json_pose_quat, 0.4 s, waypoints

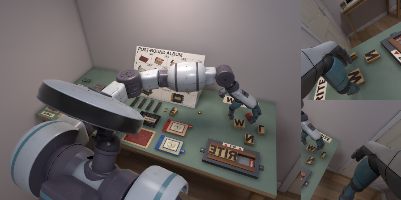R 605 -558 300, 0 0 -100, 100 0 0, 119, tips 21 -14 152, 30 130 154, 6 130 155. L 776 -301 61, 0 -2 -100, -20 98 -2, 71, tips 22 -12 153, 29 -104 155, 6 -104 155. Camera -74 -317 817, 65 42 -64, 50 -86 -6
{"right": {"position": [0.605, -0.558, 0.300], "rotation": [0.000, -0.707, -0.707, 0.000], "gripper": 0.119, "thumb": [0.021, -0.014, 0.152], "index": [0.030, 0.130, 0.154], "middle": [0.006, 0.130, 0.155]}, "left": {"position": [0.776, -0.301, 0.061], "rotation": [0.003, 0.099, -0.995, 0.011], "gripper": 0.071, "thumb": [0.022, -0.012, 0.153], "index": [0.029, -0.104, 0.155], "middle": [0.006, -0.104, 0.155]}}

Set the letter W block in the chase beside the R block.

{"left": {"position": [0.776, -0.301, 0.046], "rotation": [0.001, 0.104, -0.995, 0.007], "gripper": 0.063, "thumb": [0.022, -0.017, 0.153], "index": [0.029, -0.099, 0.155], "middle": [0.006, -0.099, 0.155]}}
